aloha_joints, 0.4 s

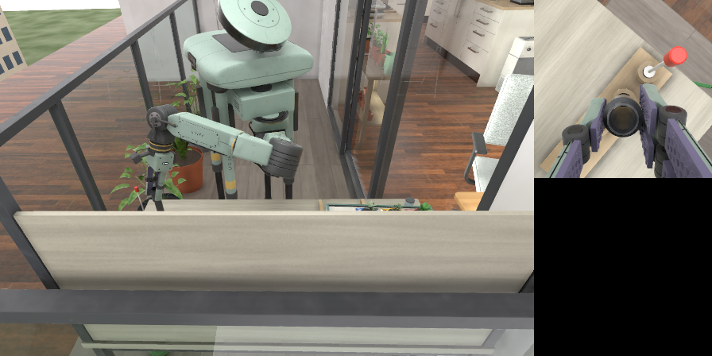R joints 13 110 67 118 78 90 -60, 328 -442 151, 8 -30 -95, -97 -25 0, 28. Torso joints 619. Base. Camera 1230 -437 807, -74 31 -59, 40 92 -3
[0.219, 1.916, 1.177, 2.064, 1.356, 1.574, -1.056, 0.24, 0.619, 0.000, 0.000, 0.000]

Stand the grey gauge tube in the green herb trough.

[0.059, 1.976, 1.030, 2.088, 1.240, 1.671, -1.155, 0.00, 0.619, 0.000, 0.000, 0.000]
